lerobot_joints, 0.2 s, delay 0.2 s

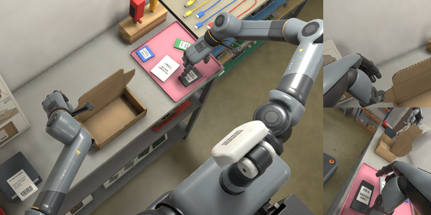R joints 75 92 -120 94 -19 44 64, 453 -353 73, 0 0 -100, 19 98 0, 66, tips 16 -10 123, 29 102 125, 6 44 75, -13 41 67. L joints 49 75 -60 127 46 -52 83, 565 127 204, 0 -34 -94, -100 -1 0, 29, tips 16 -24 123, 26 -70 125, 6 -70 124, -13 -41 67. Torso joints 735. Camera 49 386 1544, 22 -33 -92, -66 -74 11
{"right_j1.pos": 74.9, "right_j2.pos": 92.4, "right_j3.pos": -120.3, "right_j4.pos": 93.7, "right_j5.pos": -19.1, "right_j6.pos": 44.3, "right_j7.pos": 64.2, "right_grip.pos": 69, "right_thumb_x.pos": 16.5, "right_thumb_y.pos": -9.6, "right_thumb_z.pos": 122.9, "right_index_x.pos": 28.6, "right_index_y.pos": 102.0, "right_index_z.pos": 124.8, "right_middle_x.pos": 5.6, "right_middle_y.pos": 44.1, "right_middle_z.pos": 75.0, "right_ring_x.pos": -13.1, "right_ring_y.pos": 40.6, "right_ring_z.pos": 67.1, "left_j1.pos": 49.2, "left_j2.pos": 74.9, "left_j3.pos": -60.4, "left_j4.pos": 126.8, "left_j5.pos": 46.4, "left_j6.pos": -51.7, "left_j7.pos": 82.6, "left_grip.pos": 31, "left_thumb_x.pos": 16.3, "left_thumb_y.pos": -24.1, "left_thumb_z.pos": 123.1, "left_index_x.pos": 25.6, "left_index_y.pos": -69.9, "left_index_z.pos": 124.6, "left_middle_x.pos": 5.6, "left_middle_y.pos": -70.1, "left_middle_z.pos": 124.4, "left_ring_x.pos": -13.1, "left_ring_y.pos": -40.6, "left_ring_z.pos": 67.2, "t1.pos": 734.8}

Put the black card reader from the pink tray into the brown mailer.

{"right_j1.pos": 71.1, "right_j2.pos": 86.4, "right_j3.pos": -121.2, "right_j4.pos": 90.7, "right_j5.pos": -14.0, "right_j6.pos": 41.1, "right_j7.pos": 59.2, "right_grip.pos": 69, "right_thumb_x.pos": 16.5, "right_thumb_y.pos": -9.7, "right_thumb_z.pos": 122.9, "right_index_x.pos": 28.8, "right_index_y.pos": 102.1, "right_index_z.pos": 125.3, "right_middle_x.pos": 5.6, "right_middle_y.pos": 44.2, "right_middle_z.pos": 75.0, "right_ring_x.pos": -13.2, "right_ring_y.pos": 40.6, "right_ring_z.pos": 67.2, "left_j1.pos": 49.0, "left_j2.pos": 74.8, "left_j3.pos": -60.5, "left_j4.pos": 126.7, "left_j5.pos": 46.1, "left_j6.pos": -51.6, "left_j7.pos": 82.6, "left_grip.pos": 31, "left_thumb_x.pos": 16.4, "left_thumb_y.pos": -24.3, "left_thumb_z.pos": 123.6, "left_index_x.pos": 25.5, "left_index_y.pos": -69.8, "left_index_z.pos": 124.7, "left_middle_x.pos": 5.6, "left_middle_y.pos": -70.0, "left_middle_z.pos": 124.2, "left_ring_x.pos": -13.1, "left_ring_y.pos": -40.6, "left_ring_z.pos": 67.1, "t1.pos": 736.2}
